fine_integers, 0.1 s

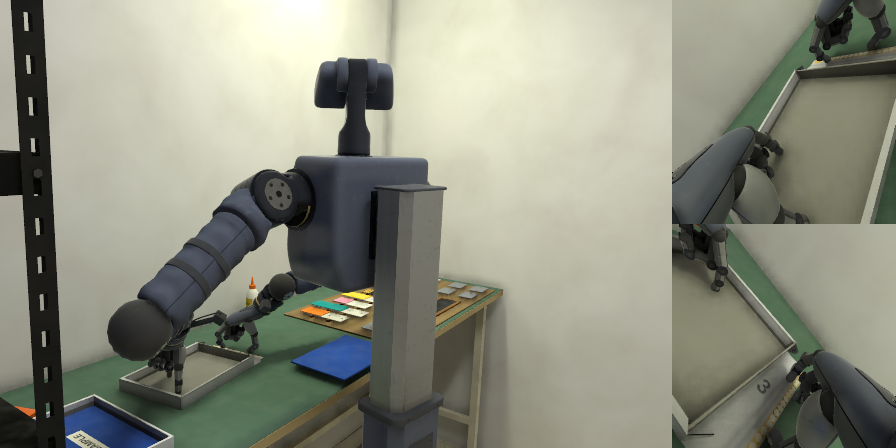R 433 46 10, 9 6 -99, 77 63 11, 40, tips 12 9 115, 15 84 116, 6 44 74, -10 40 66, -21 39 60. L 353 272 17, 1 0 -100, -97 26 -1, 55, tips 15 1 124, 15 -93 125, 6 -44 74, -10 -40 66, -21 -39 60. Base. Camera -766 835 583, 71 -69 -15, -69 -72 3
43290,4616,1002,13164,27928,1481,3980,1226,915,11522,1485,8437,11634,617,4354,7433,-1012,3989,6622,-2141,3890,5982,35344,27222,1698,-19116,24874,-51,5489,1473,137,12399,1482,-9341,12514,613,-4364,7444,-1003,-4007,6607,-2125,-3900,5973,0,0,0

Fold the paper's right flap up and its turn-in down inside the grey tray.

43296,4847,1608,13193,27924,1555,3939,1661,921,11521,1520,8393,11667,617,4379,7399,-1026,3992,6675,-2110,3889,5993,35316,27377,1236,-19119,24856,-71,3956,1475,-520,12427,1481,-9112,12597,614,-4369,7475,-1009,-3997,6600,-2094,-3897,5974,7,0,-2
